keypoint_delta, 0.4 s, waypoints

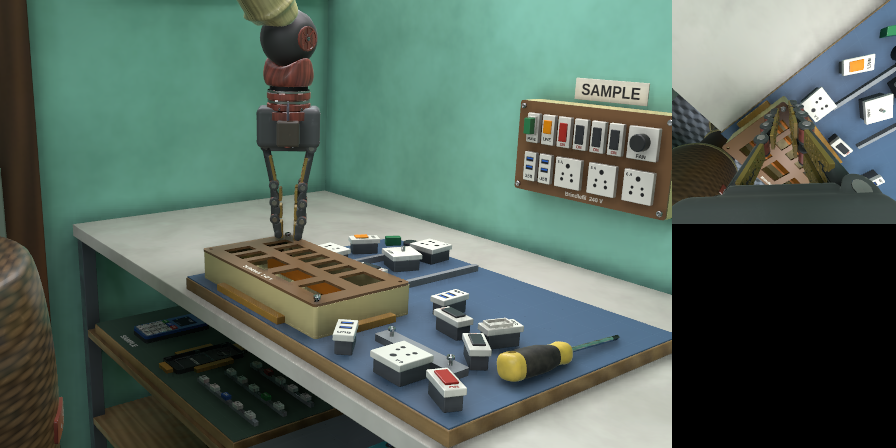R -67 296 1144, 0 100 1, 100 0 3, 15. Camera 380, 1 25 97, 100 -2 0

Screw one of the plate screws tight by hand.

R505499503517501471483501530
